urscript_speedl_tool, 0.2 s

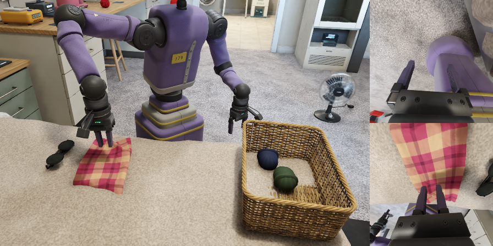R -226 481 693, 6 100 1, -100 6 4, 18. L 241 645 1053, 0 100 0, -82 0 -57, 68. Camera 1148, 1 51 86, 100 -2 0

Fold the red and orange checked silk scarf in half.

speedl(in_tool([0.104, -0.121, 0.062, -0.06, 0.02, -0.21]), a=5) # right
rq_move(186) # right
speedl(in_tool([0.000, 0.000, 0.000, 0.00, 0.00, 0.00]), a=5) # left
rq_move(0) # left
